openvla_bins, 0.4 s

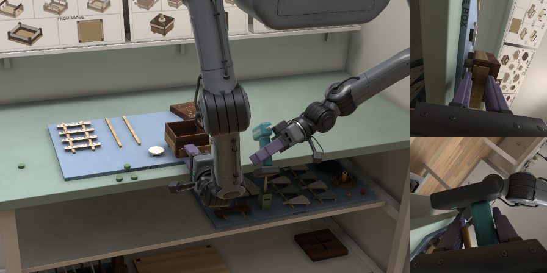R 140 55 1626, -82 52 -23, 15 -19 -97, 51. L -43 49 1710, -34 -44 83, 4 -89 -45, 28. Base. Camera 1630, 4 -90 -44

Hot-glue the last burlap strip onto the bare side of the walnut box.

128 128 128 128 128 128 136 123 121 141 128 128 128 48 128 128 128
